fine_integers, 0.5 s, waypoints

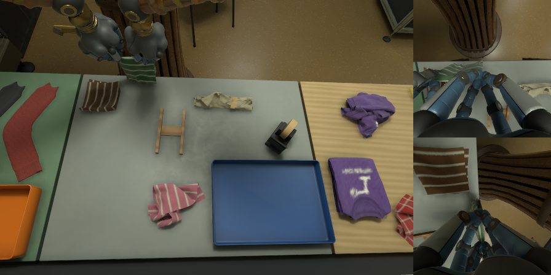R 315 -19 153, -26 6 -96, -66 72 23, 2, tips 0 -9 181, 6 2 182, -2 13 181, -11 -3 179. L 317 113 152, -27 -5 -96, -67 72 15, 2, tips 0 9 181, 11 2 181, 0 -12 181, -7 -2 183. Base. Camera 890 266 800, -37 7 -93, 1 100 7
31516,-1901,15280,10782,-27019,-2328,199,0,-895,18104,633,200,18195,-176,1264,18107,-1120,-273,17924,31743,11284,15229,10752,-26618,-845,156,0,897,18126,1150,196,18063,-28,-1219,18067,-741,-150,18267,0,0,0

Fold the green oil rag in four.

31060,-1864,15190,10879,-26914,-2322,0,0,2060,16033,-3642,-38,15118,-38,-2775,15111,2593,-30,15195,31098,11332,15125,10950,-26468,-845,0,0,-2163,16004,-2680,-16,15128,23,2742,15159,3684,7,15099,0,2,1
